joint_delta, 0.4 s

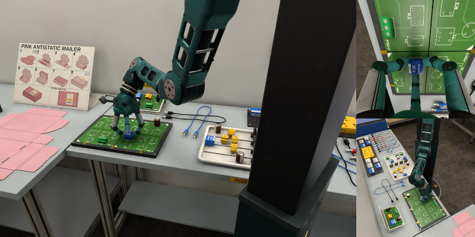R joints 13 15 77 41 -99 81, 465 -14 38, 3 2 -100, -2 -100 -3, 34, tips 0 -26 152, 22 13 152, -21 12 151. Torso joints 836. Base. Camera -211 431 534, 60 -64 -49, -73 -68 -1

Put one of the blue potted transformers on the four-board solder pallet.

R500500502500499501509t500495500i505503500m496503500 B500500500
